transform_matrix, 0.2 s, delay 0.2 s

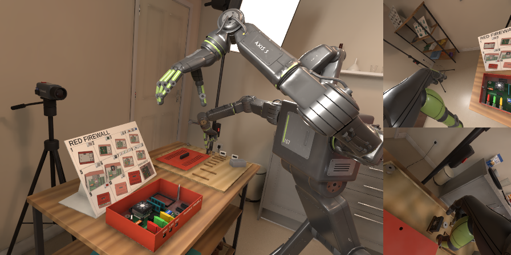R 195 -683 71, -12 13 -98, -70 -72 -1, 33, tips 15 14 124, 15 80 125, 6 43 74, -10 40 66, -21 39 60. L 578 120 478, 0 0 -100, -100 0 0, 96, tips 15 12 123, 21 -106 124, 4 -106 125, -13 -107 122, -28 -104 102. Base. Camera 708 723 568, -25 -93 -25, -97 23 11
right matrix: 0.708 -0.696 -0.121 0.195 -0.683 -0.718 0.131 -0.683 -0.178 -0.010 -0.984 0.071; gripper: 0.033; thumb: 0.015 0.014 0.124; index: 0.015 0.080 0.125; middle: 0.006 0.043 0.074; ring: -0.010 0.040 0.066; little: -0.021 0.039 0.060
left matrix: 0.001 -1.000 -0.002 0.578 -1.000 -0.001 0.002 0.120 -0.002 0.002 -1.000 0.478; gripper: 0.096; thumb: 0.015 0.012 0.123; index: 0.021 -0.106 0.124; middle: 0.004 -0.106 0.125; ring: -0.013 -0.107 0.122; little: -0.028 -0.104 0.102
base: 0.000 0.000 0.000

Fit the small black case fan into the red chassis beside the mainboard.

right matrix: 0.703 -0.702 -0.117 0.194 -0.691 -0.712 0.126 -0.686 -0.172 -0.007 -0.985 0.047; thumb: 0.015 0.013 0.124; middle: 0.006 0.043 0.075
